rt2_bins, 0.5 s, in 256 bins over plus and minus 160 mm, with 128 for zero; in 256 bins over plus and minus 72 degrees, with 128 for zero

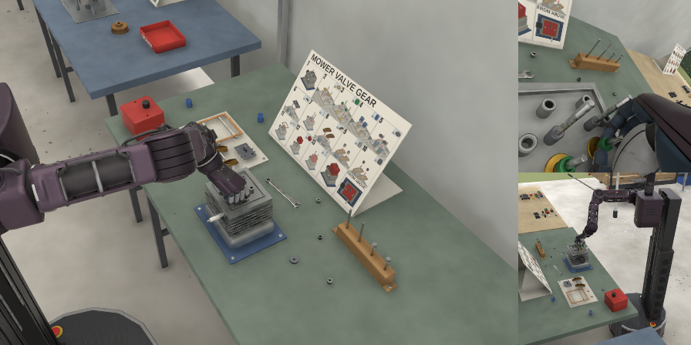R 528 12 133, 0 0 -100, 76 -65 0, 2, tips 15 27 90, 16 47 90, 6 37 60, -8 34 53, -18 33 48. Base. Camera 349 -833 1080, 20 68 -70, 96 -27 1

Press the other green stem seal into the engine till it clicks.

0 128 128 128 128 128 128 255 128 132 127 128 125 127 128 128 127 128 128 128 128 128 127 128 128 128
